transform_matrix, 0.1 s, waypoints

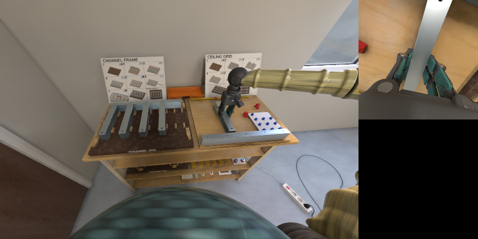R 655 -271 63, 0 0 -100, -9 100 0, 34. Base. Head 0 46. Camera 131 -1 553, 70 0 -72, 0 -100 0
matrix: -0.996 -0.087 0.002 0.655 -0.087 0.996 -0.003 -0.271 -0.001 -0.003 -1.000 0.063; gripper: 0.034
base: 0.000 0.000 0.000
head: 0.000 0.800

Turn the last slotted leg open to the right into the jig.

matrix: -0.996 -0.092 0.003 0.655 -0.092 0.996 -0.003 -0.271 -0.003 -0.003 -1.000 0.078; gripper: 0.000
base: 0.000 0.000 0.001
head: -0.004 0.790
